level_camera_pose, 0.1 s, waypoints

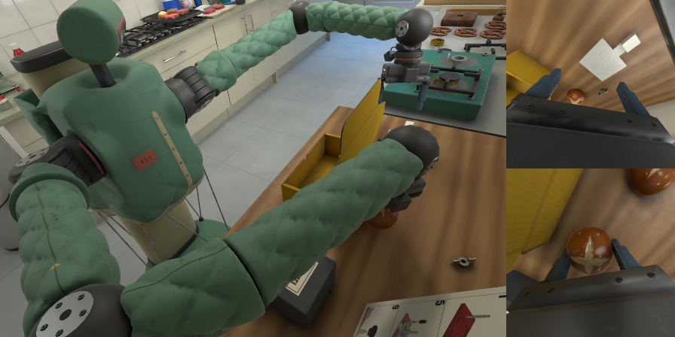R 209 523 402, -1 98 20, 99 -3 17, 73. L 364 466 729, -9 97 -25, 99 7 -7, 104. Base. Camera 1402, -10 66 75, 99 15 0
R552631350499598520599497517073 L591617432491597475599507493104 B500500500

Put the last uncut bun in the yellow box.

R541622338500597524598495520072 L594619418486596474595505470104
